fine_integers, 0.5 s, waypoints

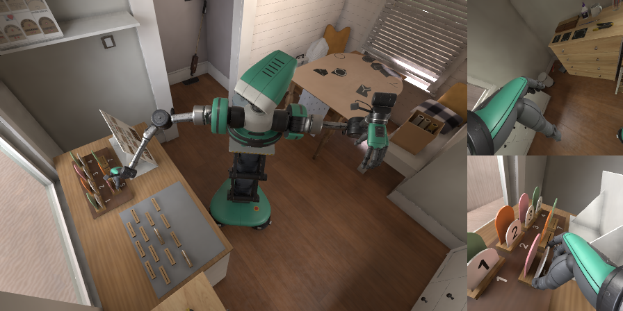R 269 -804 86, 21 -35 -91, -77 -64 6, 49, tips 15 3 125, 15 90 126, 6 44 67, -10 41 59, -22 41 54. L 343 392 591, 0 0 -100, -100 0 0, 96, tips 15 12 123, 21 -106 124, 4 -106 125, -13 -107 122, -28 -104 102. Base. Camera 923 -141 1268, -61 2 -79, -5 100 6
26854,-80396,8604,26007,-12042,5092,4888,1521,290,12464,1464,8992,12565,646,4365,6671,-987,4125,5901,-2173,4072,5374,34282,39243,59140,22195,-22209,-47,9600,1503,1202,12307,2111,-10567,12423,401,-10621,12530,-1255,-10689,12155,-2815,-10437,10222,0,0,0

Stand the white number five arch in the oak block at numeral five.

26716,-80868,8243,26728,-12593,4935,3383,1421,988,12464,1495,8322,12610,644,4366,6662,-999,4097,5953,-2122,4022,5427,34265,39243,59142,22222,-22208,-9,9600,1502,1199,12308,2111,-10567,12423,401,-10620,12530,-1255,-10691,12154,-2815,-10437,10222,9,-34,-1
